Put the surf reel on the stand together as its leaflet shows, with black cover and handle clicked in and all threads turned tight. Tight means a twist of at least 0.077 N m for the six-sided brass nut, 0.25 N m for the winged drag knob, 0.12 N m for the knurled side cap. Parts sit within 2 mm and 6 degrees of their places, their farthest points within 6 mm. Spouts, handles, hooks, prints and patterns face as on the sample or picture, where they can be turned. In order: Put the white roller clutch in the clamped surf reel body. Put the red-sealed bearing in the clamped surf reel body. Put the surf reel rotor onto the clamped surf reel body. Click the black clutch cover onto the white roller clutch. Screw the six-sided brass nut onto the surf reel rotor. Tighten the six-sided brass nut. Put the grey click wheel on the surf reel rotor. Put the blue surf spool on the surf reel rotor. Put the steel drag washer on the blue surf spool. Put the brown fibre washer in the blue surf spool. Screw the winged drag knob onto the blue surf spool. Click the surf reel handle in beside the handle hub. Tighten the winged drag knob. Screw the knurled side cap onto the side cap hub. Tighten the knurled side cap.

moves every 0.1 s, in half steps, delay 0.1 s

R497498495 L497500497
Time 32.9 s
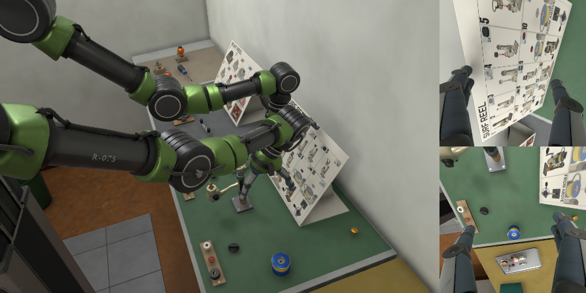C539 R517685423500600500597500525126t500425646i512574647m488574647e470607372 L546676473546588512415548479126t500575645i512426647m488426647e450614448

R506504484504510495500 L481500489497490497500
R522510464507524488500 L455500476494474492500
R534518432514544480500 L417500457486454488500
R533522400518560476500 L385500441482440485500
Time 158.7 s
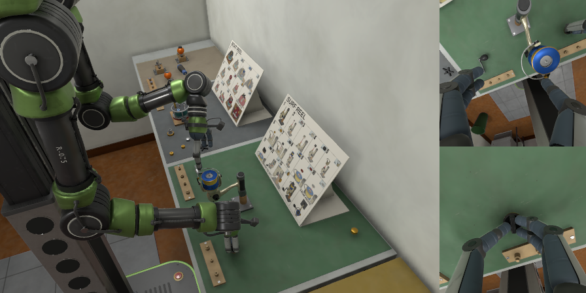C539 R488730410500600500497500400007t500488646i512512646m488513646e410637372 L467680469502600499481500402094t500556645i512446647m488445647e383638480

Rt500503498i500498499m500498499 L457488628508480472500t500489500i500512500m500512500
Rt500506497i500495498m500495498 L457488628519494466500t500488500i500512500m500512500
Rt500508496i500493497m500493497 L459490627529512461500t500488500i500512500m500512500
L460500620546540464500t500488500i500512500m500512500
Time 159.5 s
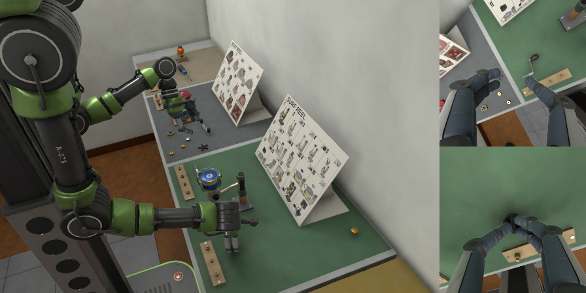C539 R488730410500600500497500400004t500490645i512511646m488512646e410637372 L455681510540589522460538417034t500526646i512475647m488475647e367635467

L504610493535610533500t500497500i500503500m500503500
L511618472521606539500t500498500i500502500m500502500
L515622459511600544500t500494498i500505499m500505499
L516620454504594545500t500499500i500501500m500501500
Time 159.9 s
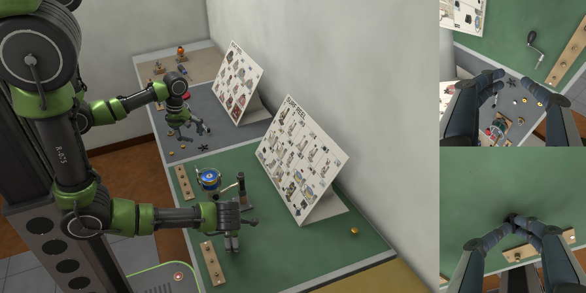C539 R488730410500600500497500400004t500490645i512511646m488512646e410637372 L456699510535593515414538466024t500521646i512480647m488479647e373637474

L516616454501588548500t500497499i500502499m500502499
R499500499 L516602460498582548500t500501501i500500501m500501501
L513584466497580547500t500499500i500501500m500502500
L508552477499578535500t500496499i500504499m500504499
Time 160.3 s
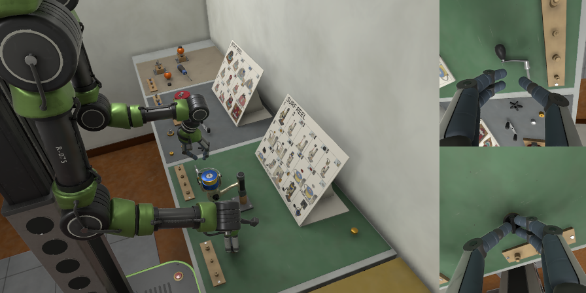C539 R488730410500600500497500400004t500490645i512511646m488512646e410637372 L459719502512599502402512516020t500519645i512482646m488482646e389638481

L503526489500580520500t500500501i500501500m500500501
L499506496500582508500t500501501i500499501m500499501
L496502499500586503500i500498501m500498501
L496500499500586500500
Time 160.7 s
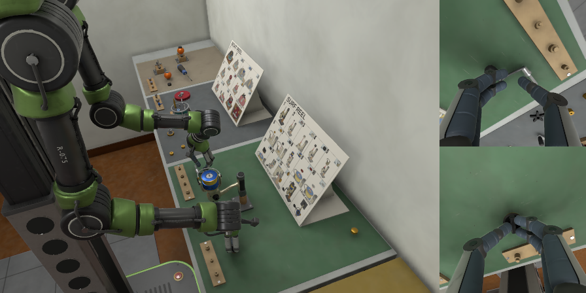C539 R488730410500600500497500400004t500490645i512511646m488512646e410637372 L459724500500600500419500559019t500518646i512483647m488482647e391638481

L497500500500586500500
L499500499500586500500
L500500500501584499500
L497500500501574499500
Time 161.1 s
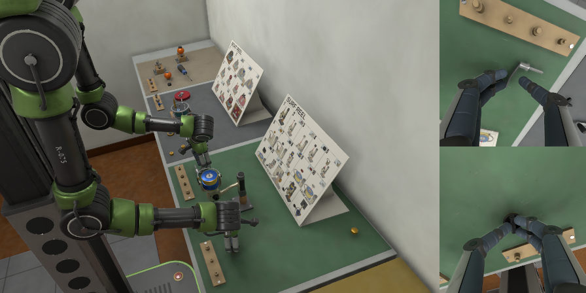C539 R488730410500600500497500400004t500490645i512511646m488512646e410637372 L459723500499600500452500588020t500519646i512482647m488482647e386638480

L497500500501560499500
L497500500500538500500
hold
hold
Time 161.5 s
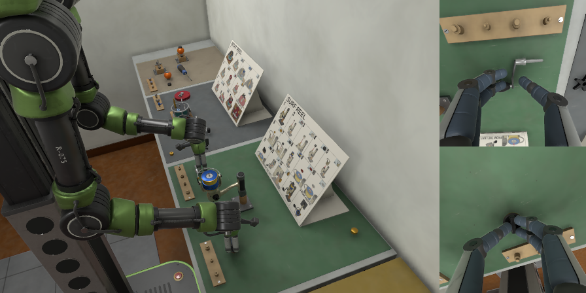C539 R488730410500600500497500400004t500490645i512511646m488512646e410637372 L459723500499600500490500599020t500519646i512482647m488482647e379638480

hold
hold
hold
R497490500 L496510499500500497500
